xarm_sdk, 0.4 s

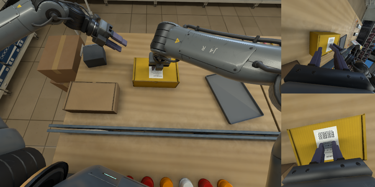R 571 57 960, 23 7 -97, 31 -95 1, 28. L 563 245 1056, 23 -73 -65, 19 -62 76, 40. Base. Camera 212 19 1466, 34 12 -93, 34 -94 0
right.set_servo_cartesian([570.8, 57.3, 960.1, 179.7, -14.0, 18.1])
right.set_gripper_position(250)
left.set_servo_cartesian([563.3, 245.1, 1056.0, 130.2, -0.3, 17.6])
left.set_gripper_position(362)
base.move(0.0, 0.0, 0.0)

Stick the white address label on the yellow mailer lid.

right.set_servo_cartesian([581.4, 52.5, 948.5, 179.7, -14.1, 18.1])
left.set_servo_cartesian([563.8, 245.0, 1056.2, 130.2, -0.3, 17.6])
base.move(0.0, 0.1, 0.0)
